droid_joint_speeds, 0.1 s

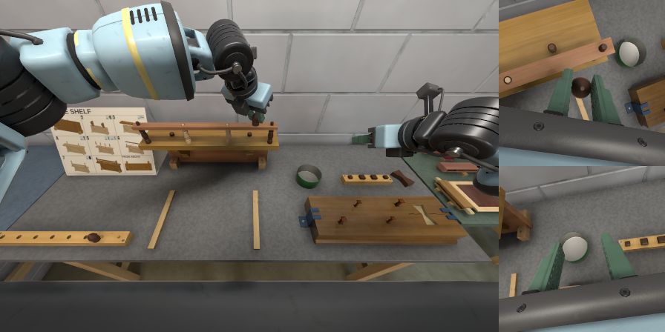R joints 80 72 -53 129 -126 72 51, 507 -322 1116, 74 6 -67, 8 -100 0, 46. L joints 125 15 -97 85 -92 65 42, 576 -20 1145, 43 -27 -86, -52 -86 0, 23. Torso joints 479. Base. Head 0 47. Camera 141 0 1401, 68 0 -73, 0 -100 0

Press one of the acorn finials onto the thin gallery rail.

[0.00, 0.01, 0.00, 0.00, 0.00, 0.00, 0.00, 0.58, -0.07, -0.63, 0.03, -0.94, 0.07, 0.08, -0.26, 0.91, 0.000, 0.000, 0.000, 0.00, 0.00, 0.00]
